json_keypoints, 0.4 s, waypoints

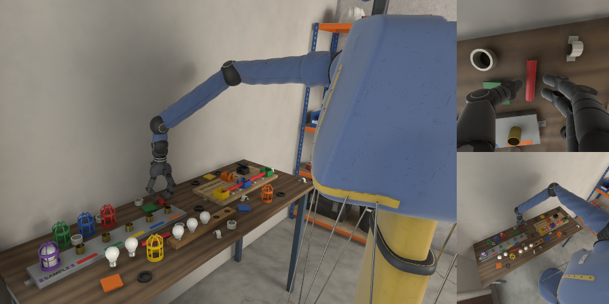R 848 -295 39, 0 -1 -100, -62 -79 1, 35, tips 0 -30 176, 15 29 178, -15 28 178. Base. Camera 239 964 744, 21 -92 -32, -97 -23 5
{"arm": {"points": [848.2, -294.1, 159.2, 865.3, -273.2, 39.0, 831.0, -316.8, 39.4], "thumb": [0.0, -29.7, 176.4], "index": [15.2, 28.5, 177.9], "middle": [-15.2, 28.0, 178.1]}, "base": [0.0, 0.0, 0.000]}

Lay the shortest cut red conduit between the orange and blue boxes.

{"arm": {"points": [847.8, -294.2, 139.3, 866.0, -272.3, 19.5, 831.7, -316.2, 19.2], "thumb": [0.0, -29.1, 176.4], "index": [15.2, 28.4, 178.1], "middle": [-15.2, 28.3, 178.2]}}
